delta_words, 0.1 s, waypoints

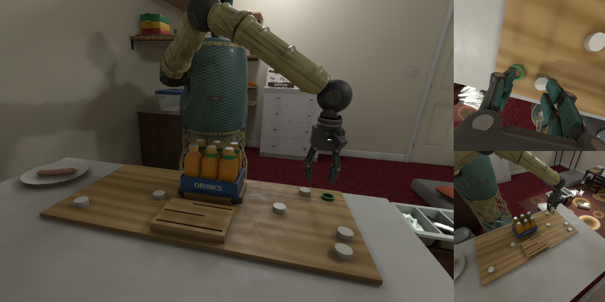R 288 282 640, 0 100 1, -97 -1 23, 56. Camera 373, 1 32 95, 100 -3 0

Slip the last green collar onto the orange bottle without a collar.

R right 30 down 32 near 5 tipright 1
